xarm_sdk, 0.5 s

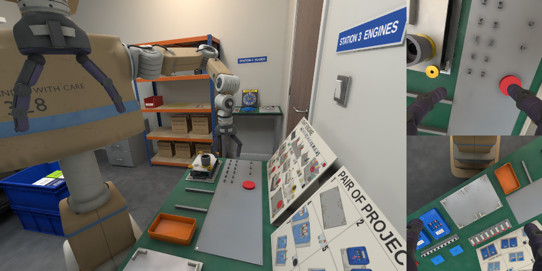R 285 11 1228, 0 0 -100, 0 100 0, 126, tips 0 -74 146, 0 74 147. L 164 521 918, -1 1 -100, 68 74 0, 78, tips 0 51 146, 0 -43 147. Base. Camera 674 -28 1287, -72 60 -34, 66 75 -7
right.set_servo_cartesian([284.9, 10.6, 1228.0, -179.8, -0.1, -180.0])
right.set_gripper_position(850)
right.move_thumb(0.0, -74.4, 146.1)
right.move_index(0.0, 73.6, 146.7)
left.set_servo_cartesian([163.9, 521.0, 918.4, 180.0, -0.5, 137.3])
left.set_gripper_position(525)
left.move_thumb(0.0, 51.1, 146.3)
left.move_index(0.0, -43.3, 146.7)
base.move(0.0, 0.0, 0.0)

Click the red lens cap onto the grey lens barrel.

right.set_servo_cartesian([284.7, 10.0, 1228.2, -179.9, -0.1, -180.0])
left.set_servo_cartesian([261.4, 550.1, 900.9, 179.9, -0.3, 149.1])
left.set_gripper_position(433)
left.move_thumb(0.0, 43.2, 146.3)
left.move_index(0.0, -37.8, 146.2)
base.move(-0.1, 0.0, 0.0)
